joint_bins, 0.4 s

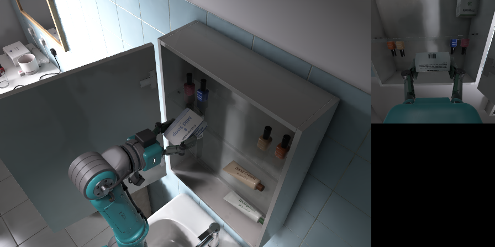R joints 20 87 102 21 -110 3, 934 -150 1621, 98 -1 -21, 1 100 0, 61. Camera 607 -542 2203, 45 51 -73, 74 -67 -1

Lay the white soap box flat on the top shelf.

124 134 110 123 124 123 159
